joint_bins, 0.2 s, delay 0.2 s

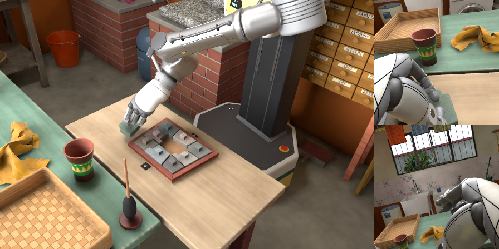R joints 41 60 -11 144 -137 68 -81, 512 -102 1010, 42 75 -51, 89 -23 39, 104, tips 9 -10 133, 25 112 135, 7 113 135, -11 113 131. L joints 92 55 -104 100 -134 48 -52, 696 157 742, 22 -39 -90, -88 -48 0, 2, tips 17 -37 123, 19 -64 124, 7 -47 71, -11 -45 62. Torso joints 541. Camera 1040 878 1365, -47 -62 -63, -81 58 4

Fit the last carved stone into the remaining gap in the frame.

128 128 128 128 128 128 128 255 128 128 128 128 128 128 128 128 128 128 128 128 128 126 129 133 130 154 150 0 128 128 128 128 128 128 128 128 127 128 128 128 128
